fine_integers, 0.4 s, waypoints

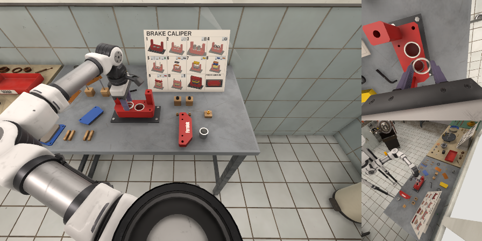R 743 201 102, -1 -1 -100, -100 6 1, 44. Base. Head -3 52. Camera 245 -4 604, 62 -3 -79, -5 -100 0
74327,20059,10225,21464,-22780,-2,4381,0,0,0,-512,9060

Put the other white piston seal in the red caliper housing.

75996,21376,8825,21523,-22875,12,3991,0,0,0,-508,9059
